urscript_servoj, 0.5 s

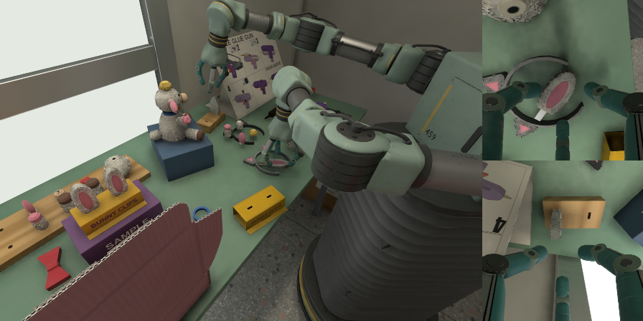R joints 98 35 -83 49 -138 111 123, 683 -397 155, 23 -11 -97, 81 57 13, 44, tips 0 -30 146, 26 15 147, -26 15 147. L joints 90 -6 -92 82 -124 108 -155, 446 -128 38, 0 1 -100, -88 47 1, 59, tips 0 38 147, 32 -19 147, -33 -19 147. Torso joints 257. Base. Camera 574 430 516, -1 -75 -66, -100 0 2
servoj([1.7054, 0.6175, -1.4490, 0.8549, -2.4097, 1.9320, 2.1405]) # right
rq_move(176) # right
set_thumb([0.000, -0.030, 0.146]) # right
set_index([0.026, 0.015, 0.147]) # right
set_middle([-0.026, 0.015, 0.147]) # right
servoj([1.5784, -0.1049, -1.5974, 1.4279, -2.1625, 1.8812, -2.6986]) # left
rq_move(149) # left
set_thumb([0.000, 0.038, 0.147]) # left
set_index([0.032, -0.019, 0.147]) # left
set_middle([-0.033, -0.019, 0.147]) # left
set_torso([0.257])
set_base([0.000, 0.000, 0.0000])

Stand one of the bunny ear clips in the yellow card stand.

servoj([1.7063, 0.6183, -1.4494, 0.8566, -2.4096, 1.9330, 2.1406]) # right
rq_move(175) # right
set_thumb([0.000, -0.030, 0.147]) # right
servoj([1.5382, -0.1056, -1.6222, 1.4244, -2.1820, 1.8441, -2.6807]) # left
set_base([0.000, 0.000, -0.0006])
